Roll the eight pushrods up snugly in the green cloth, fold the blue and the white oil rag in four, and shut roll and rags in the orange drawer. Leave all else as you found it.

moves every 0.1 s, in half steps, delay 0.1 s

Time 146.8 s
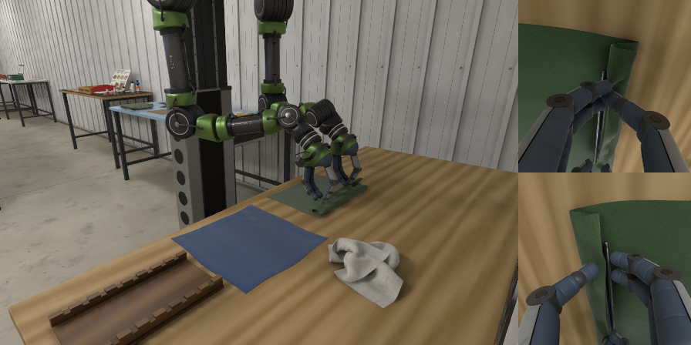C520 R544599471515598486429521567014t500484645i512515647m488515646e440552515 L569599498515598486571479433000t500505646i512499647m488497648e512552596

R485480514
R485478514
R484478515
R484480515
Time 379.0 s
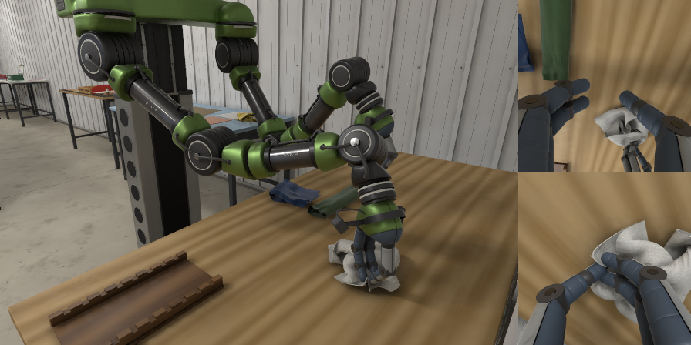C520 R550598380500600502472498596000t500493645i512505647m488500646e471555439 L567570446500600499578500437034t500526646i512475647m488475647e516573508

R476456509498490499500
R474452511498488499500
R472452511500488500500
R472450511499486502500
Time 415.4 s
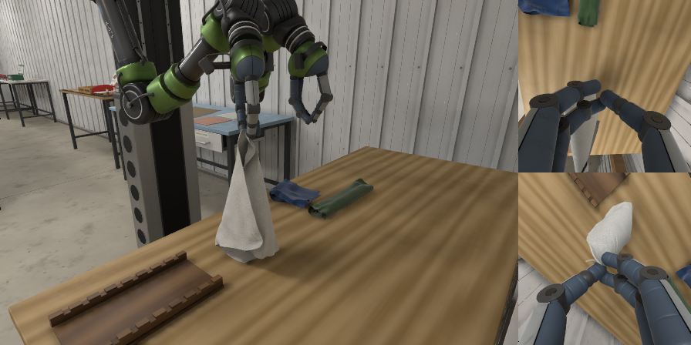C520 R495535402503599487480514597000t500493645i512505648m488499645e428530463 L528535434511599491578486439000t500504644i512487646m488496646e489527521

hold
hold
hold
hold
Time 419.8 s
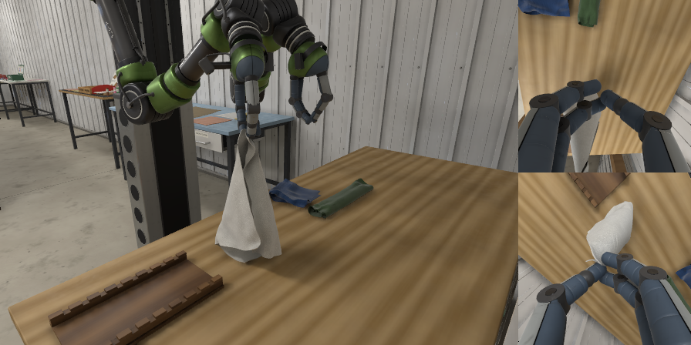C520 R495535402503599487480514597000t500493645i512505648m488499645e428530463 L528535434511599491578486439000t500504643i512487646m488496646e489527521

hold
R499496504500498500500 L502500507i500499500
R500494507499496502500t500523487i500479489m500485492 L507502510502498501500t500507501i500495500m500493501
R503488512497492500500t500528482i500474485m500481488 L515506516502496504500t500521502i500487501m500480502
R504482518497490500500m500480488 L522508521504494505500t500528502i500482501m500477501
R505476524497486498500t500528482m500481488 L531512528505492506500t500525501i500484501m500475500
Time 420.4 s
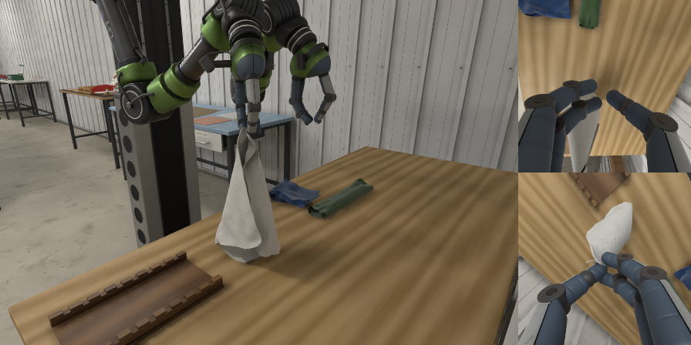C520 R495534403503599486477514596000t500495644i512505648m488498645e428530464 L530536435510599492579488440015t500516645i512480646m488486647e489527522

R507472528497482498500t500527482 L538516533505490506500
R506470532497480498500 L544520538506490509500
R509466534497478498500 L547520540506488509500t500502500m500497500
R508468536496478499500 L549520542507488510500
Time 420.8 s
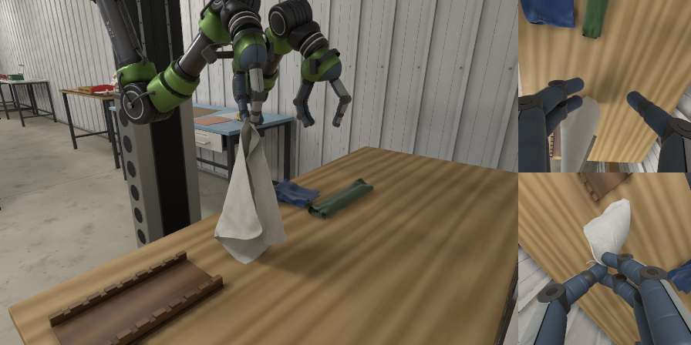C520 R497530407505599485468516593000t500495644i512505647m488497644e428531465 L536539441506600496582493444051t500535646i512468647m488466647e491527523

R510468537496476499500 L546520539507488510500t500499500
R510474540497476498500 L542520537506488509500m500501500
R509478542497476498500 L535520534506488509500
R509484544497474498500 L530520530506488509500
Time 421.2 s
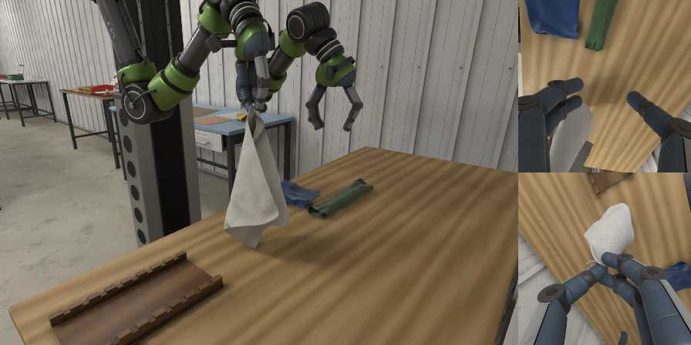C520 R498525413508598483456519588000t500495644i512505647m488497644e428531466 L543542447500600499586500449051t500535646i512468647m488466647e494527525

R510490547497474498500 L525520524506488509500
R511494548497474498500 L523518520504488508500
R511496548497474498500 L518518519504488508500
R511496548498474496500i500474485 L518518519504488508500
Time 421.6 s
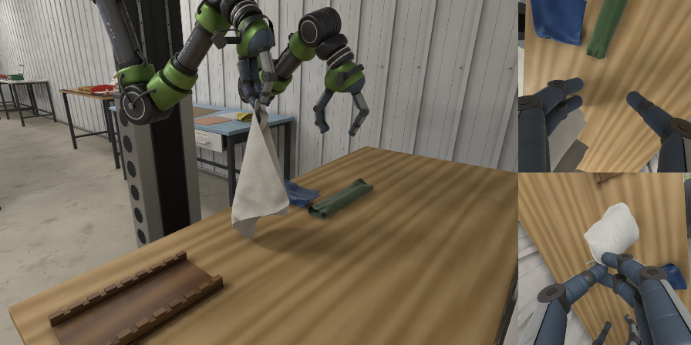C520 R500524420512598483444521580000t500495644i512505647m488497644e426531468 L547546450495600502589506455050t500535646i512468647m488467647e497527525

R511498548500472497500 L518518519504488508500
R511498548500472497500 L518518519504488508500
R511498548497474498500 L518518516504488508500
R512498547497474498500 L518518516504490508500
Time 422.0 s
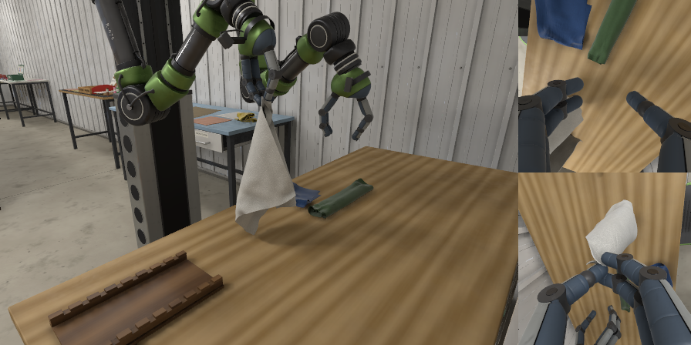C520 R503524428516597484433523571000t500495644i512505647m488497644e423532471 L551549453490599504592511461050t500535646i512468647m488467647e499526525

R511498546497476498500 L516516515504490508500
R508498539500478497500 L514514515502490507500
R508498533500482497500 L510512513502492507500
R505498524498486499500 L508508509502494504500
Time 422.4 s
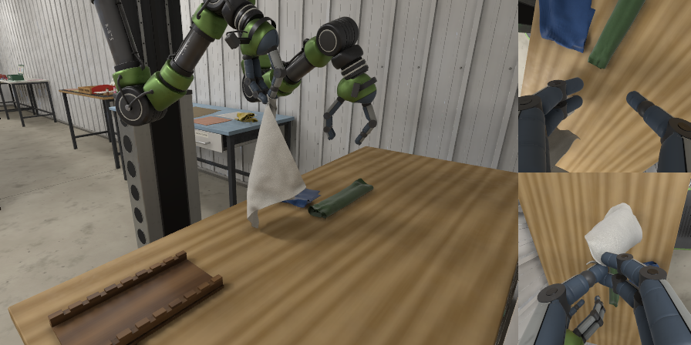C520 R505523435519597484425524561000t500495644i512505647m488497644e421533472 L553552455485599505593516467050t500535646i512468647m488467647e500526525

R502498517 L505506506
R500500510
hold
hold
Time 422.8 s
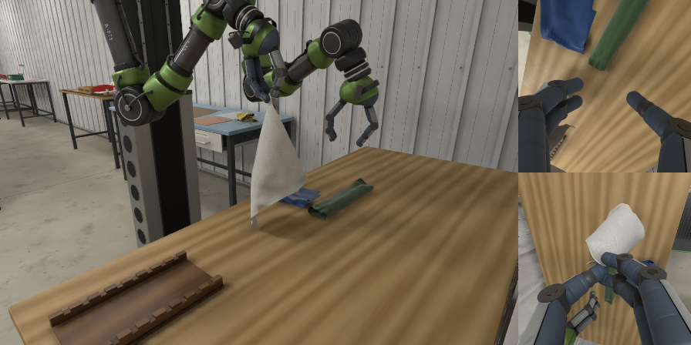C520 R505523437520597485422525557000t500495644i512505647m488497644e420533473 L554553456484598506593517469050t500535646i512468647m488467647e501526525

R498498503 L499498502
hold
hold
hold
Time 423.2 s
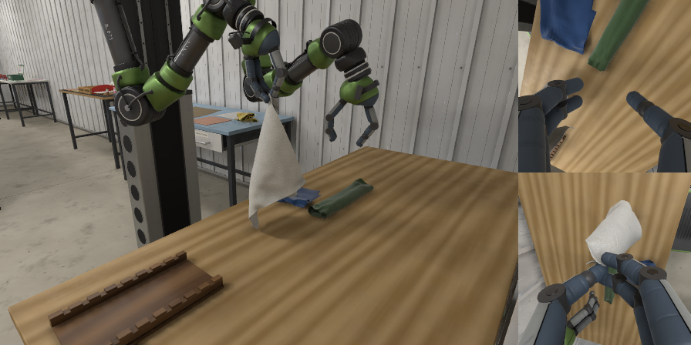C520 R505523437520597485422525557000t500495644i512505647m488497644e420533473 L554553456484599506593517469050t500535646i512468647m488467647e501526525

hold
hold
hold
hold
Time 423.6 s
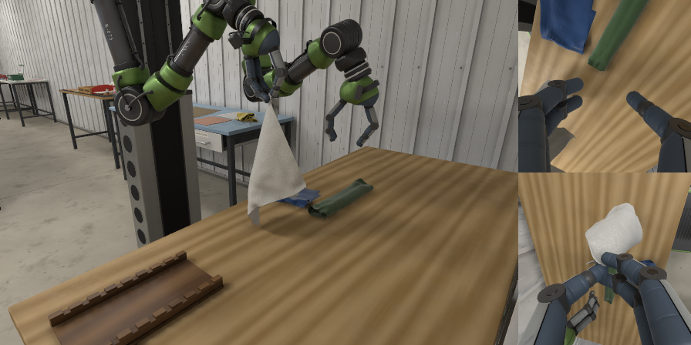C520 R505523437520597485422525557000t500495644i512505647m488497644e420533473 L554553456484599506593517469050t500535646i512468647m488467647e501526525

hold
hold
hold
hold
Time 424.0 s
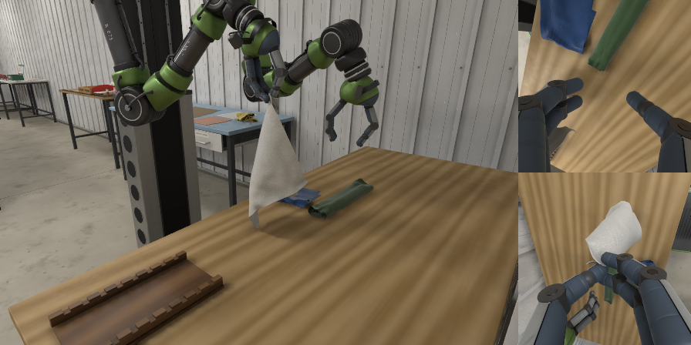C520 R505523437520597485422525557000t500495644i512505647m488497644e420533473 L554553456484599506593517469050t500535646i512468647m488467647e501526525

hold
hold
hold
hold
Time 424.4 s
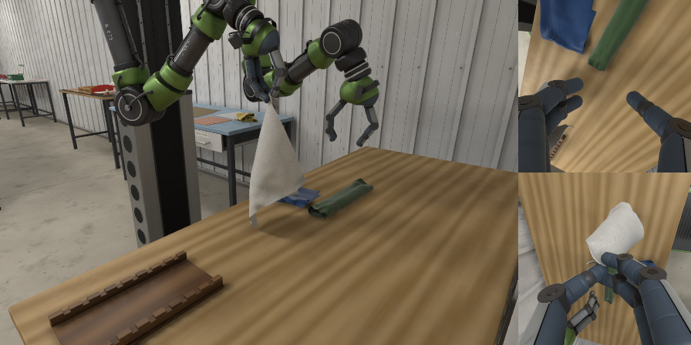C520 R505523437520597485422525557000t500495644i512505647m488497644e420533473 L554553456484599506593517469050t500535646i512468647m488467647e501526525

hold
hold
hold
hold
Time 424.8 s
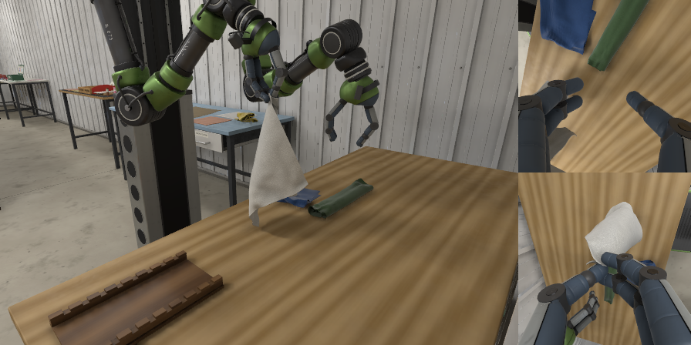C520 R505523437520597485422525557000t500495644i512505647m488497644e420533473 L554553456484599506593517469050t500535646i512468647m488467647e501526525

hold
hold
hold
hold
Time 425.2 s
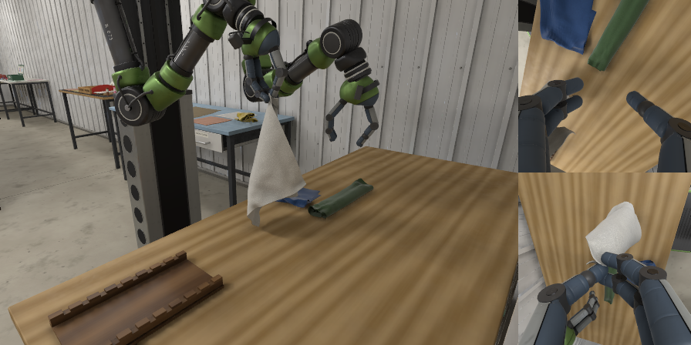C520 R505523437520597485422525557000t500495644i512505647m488497644e420533473 L554553456484599506593517469050t500535646i512468647m488467647e501526525

hold
hold
hold
hold
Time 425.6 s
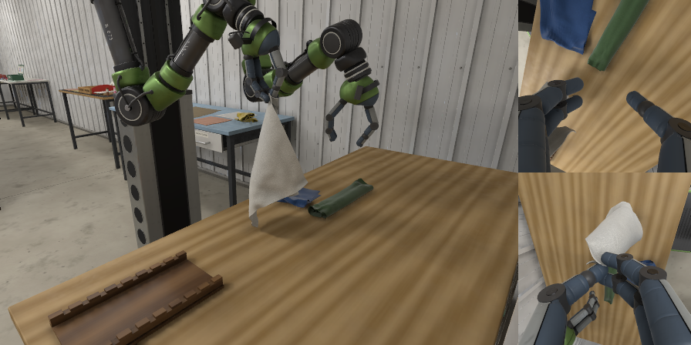C520 R505523437520597485422525557000t500495644i512505647m488497644e420533473 L554553456484599506593517469050t500535646i512468647m488467647e501526525

hold
hold
hold
L494498498496500502500t500497500i500504500m500504500
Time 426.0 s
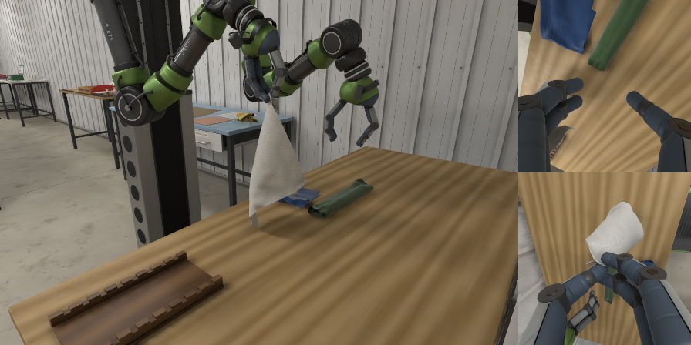C520 R505523437520597485422525557000t500495644i512505647m488497644e420533473 L554553456484599506593517469050t500535646i512468647m488467647e501526525

L488498496490502503500t500495500m500505500
L478500489484506505500t500499500i500501500m500501500
L470500483475508506500t500492498i500506498m500506498
L461502476470510507500t500498500i500502500m500502500
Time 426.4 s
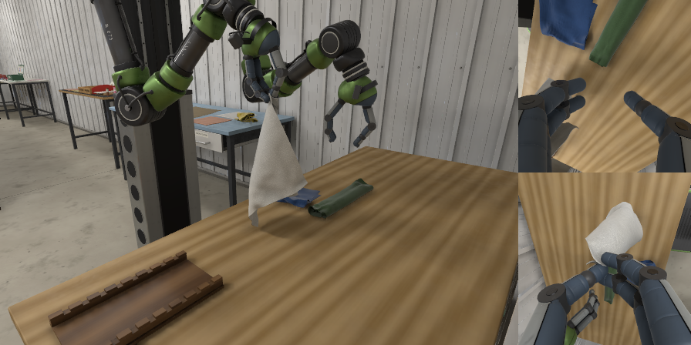C520 R505523437520597485422525557000t500495644i512505647m488497644e420533473 L552553455482598500593517466044t500532646i512470647m488470647e501526526

L456502472464512508500t500494499i500505499m500505499
L453502470460514510500t500501501i500499501m500500501
L453502470460514510500i500499500m500499500
L453502470460514510500
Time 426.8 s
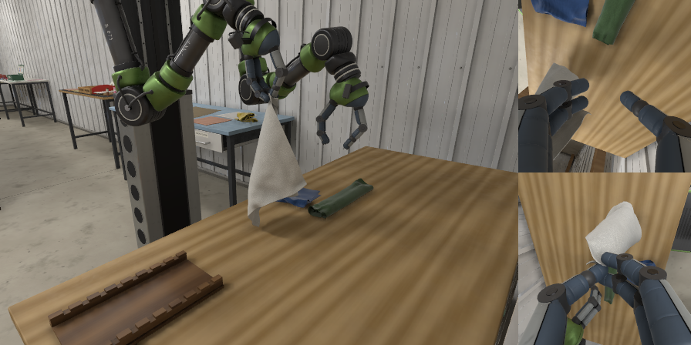C520 R505523437520597485422525557000t500495644i512505647m488497644e420533473 L546553450477596483589514457037t500527645i512474646m488473647e497529532

L454502468460514510500m500499500
L456504469460512510500
L459504472463512510500
L463508472468510509500
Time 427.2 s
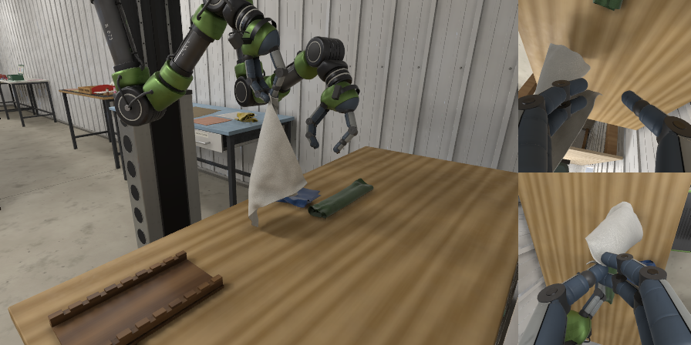C520 R505523437520597485422525557000t500495644i512505647m488497644e420533473 L538554444470589465585508448040t500529646i512472646m488472647e493531538

L468512476473510510500
L472516477478510509500
L477516478478510509500
L477518478481510508500
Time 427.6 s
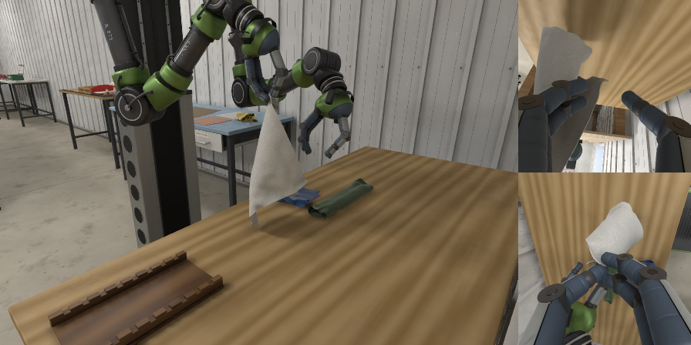C520 R505523437520597485422525557000t500495644i512505647m488497644e420533473 L533556439463581454581504442040t500529646i512472646m488472647e490533542

L478518479481510508500
L479516482482508507500
L480514483485508506500
L484512485488506506500
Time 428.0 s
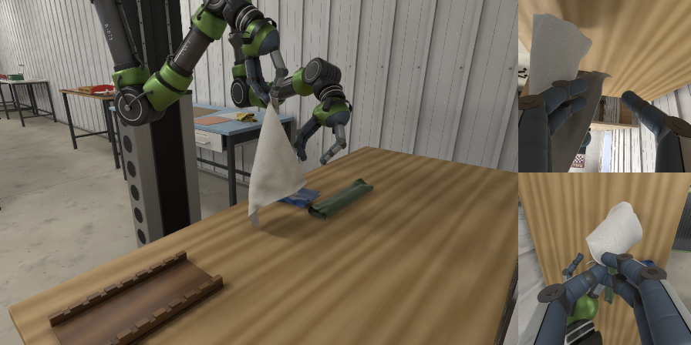C520 R505523437520597485422525557000t500495644i512505647m488497644e420533473 L530559436457574448578502438040t500529646i512472646m488472647e490533544

L488508489490504503500
L492504494
L496502499497502500500
hold
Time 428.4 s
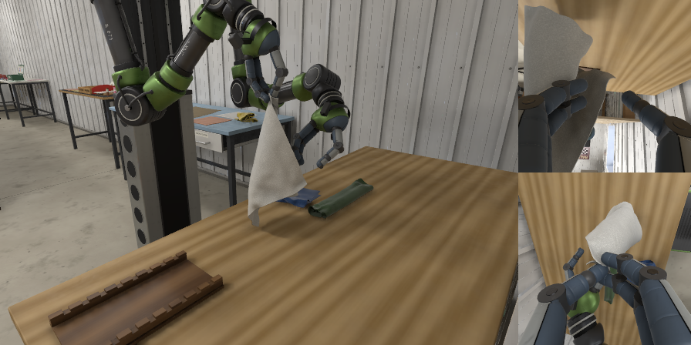C520 R505523437520597485422525557000t500495644i512505647m488497644e420533473 L528560434455571446577500436040t500529646i512472646m488472647e489533544

hold
hold
L496500499
L495502496
L492506491
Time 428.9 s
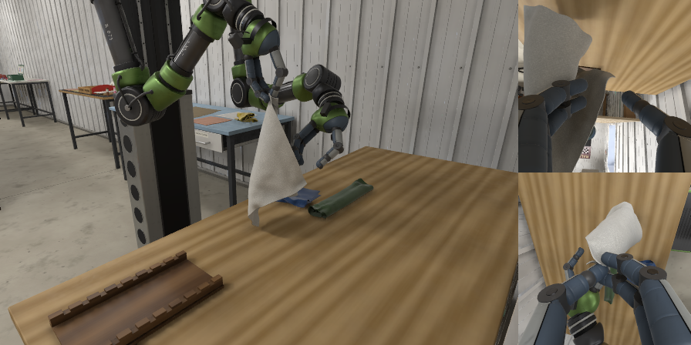C520 R505523437520597485422525557000t500495644i512505647m488497644e420533473 L528560434454571446576500435040t500529646i512472646m488472647e489533544

L490510487
L488512483
L486514482
L487516480
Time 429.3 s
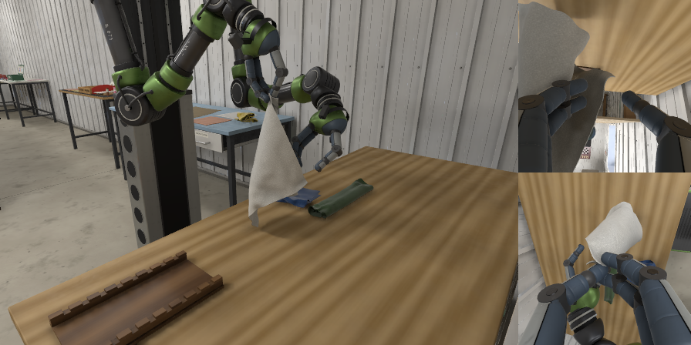C520 R505523437520597485422525557000t500495644i512505647m488497644e420533473 L527562432454571446576500435040t500529646i512472646m488472647e489533543

L487516480
L486516482
L486514482
L486514482
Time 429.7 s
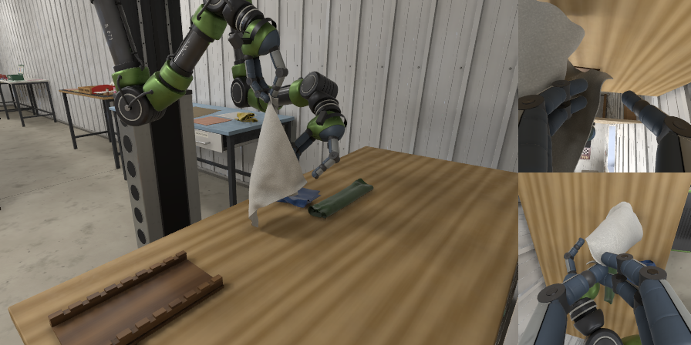C520 R505523437520597485422525557000t500495644i512505647m488497644e420533473 L525564429454571446576500435040t500529646i512472646m488472647e490533542

L486516479
L487514480
L488514483
L490510487
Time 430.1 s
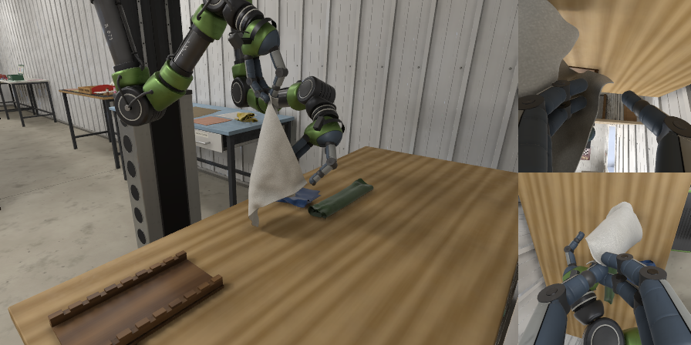C520 R505523437520597485422525557000t500495644i512505647m488497644e420533473 L523567425454571446576500435040t500529646i512472646m488472647e490532540

L490508490
hold
hold
hold
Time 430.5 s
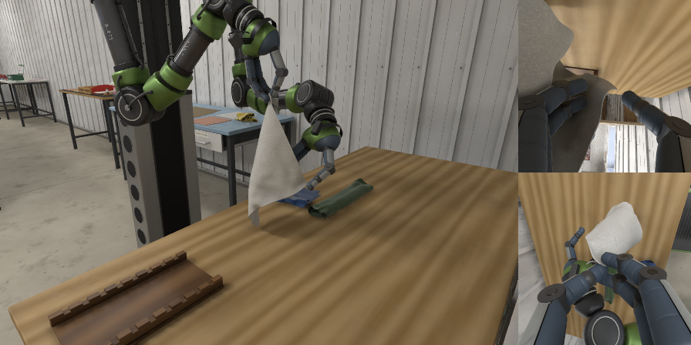C520 R505523437520597485422525557000t500495644i512505647m488497644e420533473 L522569423454571446576500435040t500529646i512472646m488472647e490532539

hold
Lt500495500i500505500m500505500
hold
Lt500495500m500505500
Lt500495500i500505500m500505500
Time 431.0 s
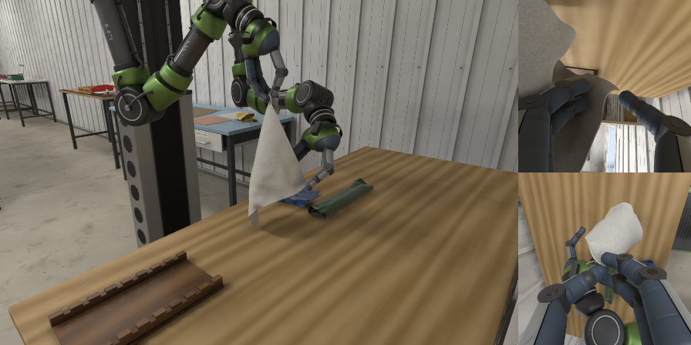C520 R505523437520597485422525557000t500495644i512505647m488497644e420533473 L522569423454571446576500435032t500525646i512476646m488476647e490532539

Lt500495500i500505500m500505500
Lt500495500m500505500
Lt500495500i500505500m500505500
Lt500495500i500505500m500505500
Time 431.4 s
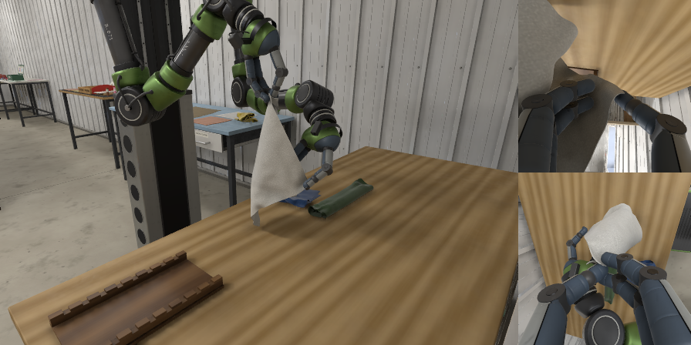C520 R505523437520597485422525557000t500495644i512505647m488497644e420533473 L522569423454571446576500435021t500519646i512481646m488481647e490532539

Lt500495500m500505500
Lt500495500i500505500m500505500
Lt500495500i500505500m500505500
Lt500495500m500505500
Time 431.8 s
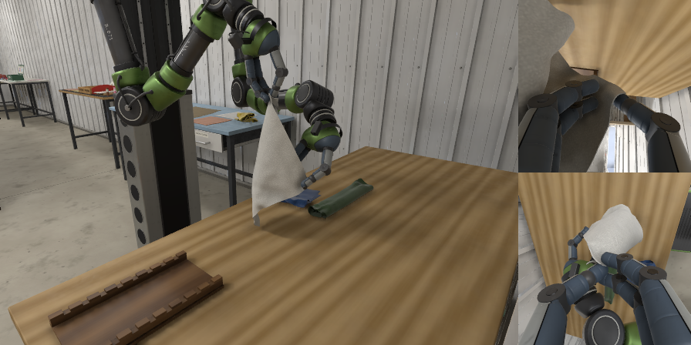C520 R505523437520597485422525557000t500495644i512505647m488497644e420533473 L522569423454571446576500435012t500514646i512485646m488486647e490532539

Lt500495500i500505500m500505500
Lt500495500i500505500m500505500
Lt500495500i500505500m500505500
Lt500494500i500505500m500506500
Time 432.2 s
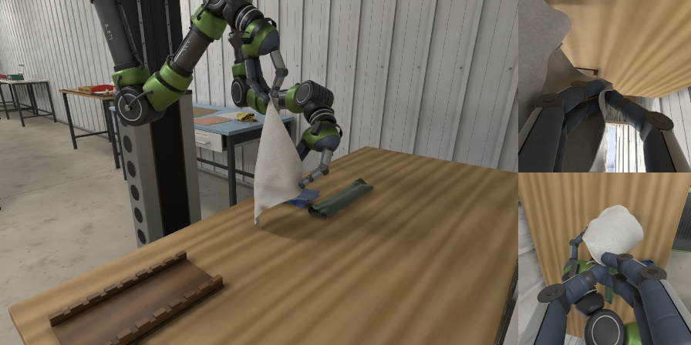C520 R505523437520597485422525557000t500495644i512505647m488497644e420533473 L522569423454571446576500435000t500508646i512491647m488492647e490532539

Lt500494500i500506500m500506500
Lt500498499i500506499m500508499
Lt500498498i500508499
Lt500488495i500508497m500510496
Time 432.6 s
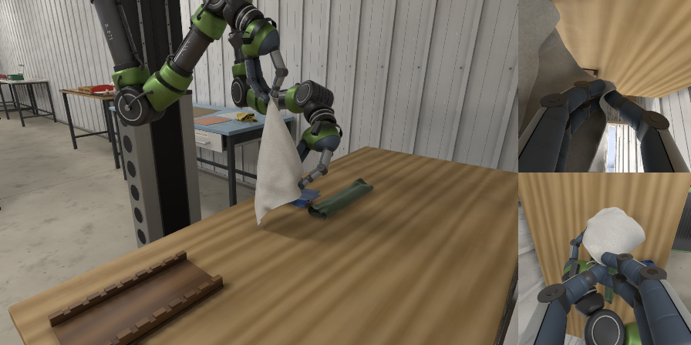C520 R505523437520597485422525557000t500495644i512505647m488497644e420533473 L522569423454571446576500435000t500509648i512493648m488493649e490532539

Lt500476488i500516492m500517491
Lt500466479i500523486m500525485
Lt500466477i500525484m500527483
Lt500468478i500524486
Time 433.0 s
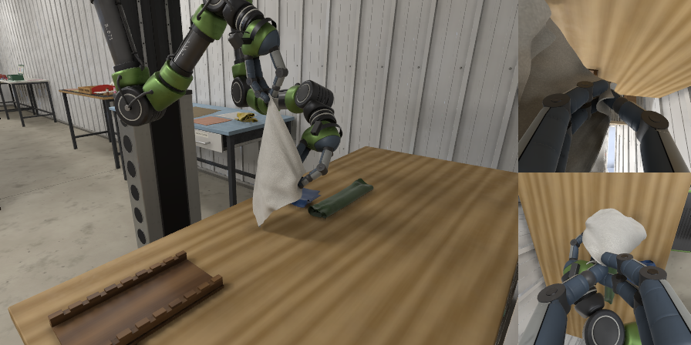C520 R505523437520597485422525557000t500495644i512505647m488497644e420533473 L522569423454571446576500435000t500505646i512496647m488494648e490532539

Li500523486
hold
hold
hold
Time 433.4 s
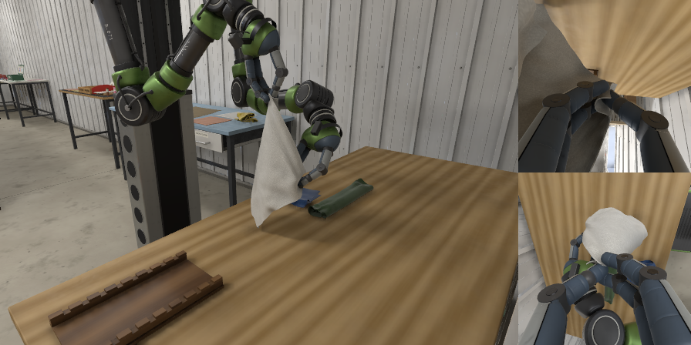C520 R505523437520597485422525557000t500495644i512505647m488497644e420533473 L522569423454571446576500435000t500504646i512496646m488494648e490532539

hold
hold
hold
hold
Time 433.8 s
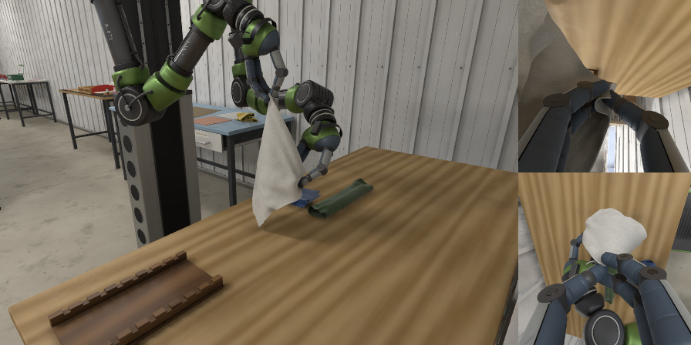C520 R505523437520597485422525557000t500495644i512505647m488497644e420533473 L522569423454571446576500435000t500504646i512496646m488494648e490532539

hold
hold
hold
hold
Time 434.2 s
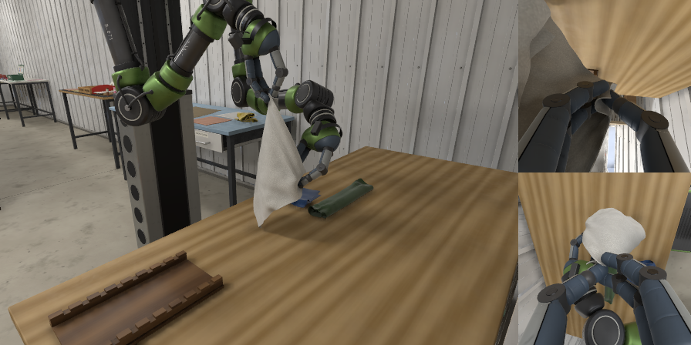C520 R505523437520597485422525557000t500495644i512505647m488497644e420533473 L522569423454571446576500435000t500504646i512496646m488494648e490532539

hold
hold
hold
hold
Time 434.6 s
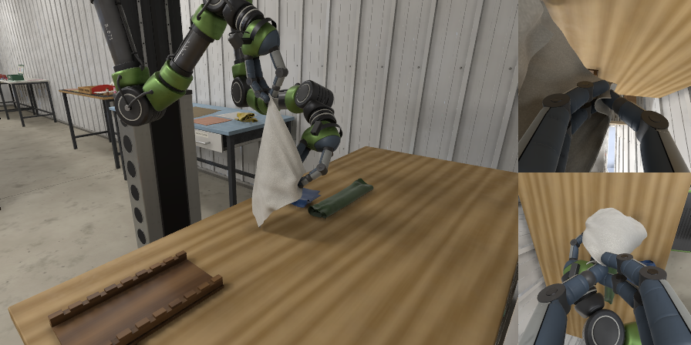C520 R505523437520597485422525557000t500495644i512505647m488497644e420533473 L522569423454571446576500435000t500504646i512496646m488494648e490532539

hold
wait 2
R498500499 L500498503
R496500495500502500500 L502494504
R494500488500506500500 L507490508501498498500
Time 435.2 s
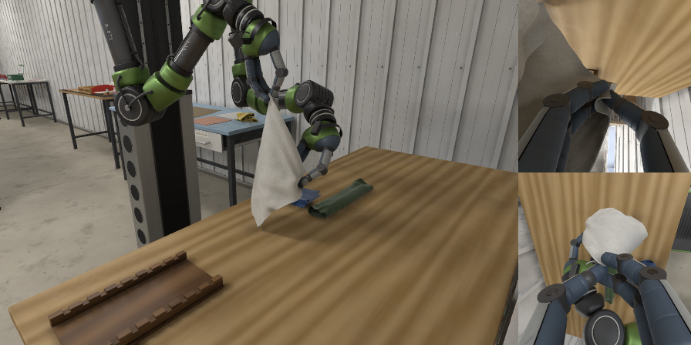C520 R505523437520597485422525557000t500495644i512505647m488497644e420533473 L522569423454571446576500435000t500504646i512496646m488494648e490532539

R492502484500510500500 L510488510502498497500
R490502477500514500500 L515484514505498496500
R487504470502516501500 L517480518505498496500
R485504466502520501500 L520474520505496496500
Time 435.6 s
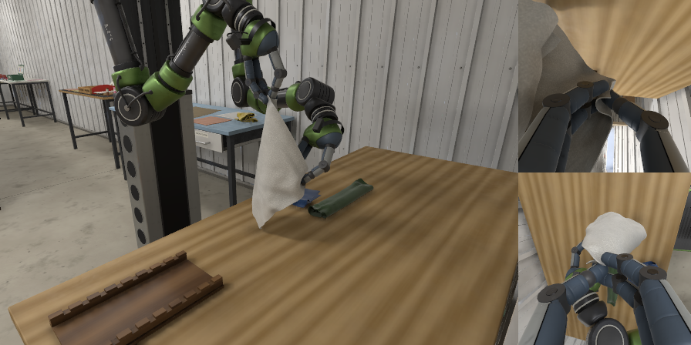C520 R505524435519597484425525561000t500495644i512505647m488497644e420533473 L523567424455572447577500436000t500504646i512496646m488494648e490532539

R484506461502522501500 L523472522506496495500
R483506460500522503500 L525472524506496495500
R483506460500522503500 L526472522506496495500
R484506458500524503500 L523470522506496495500
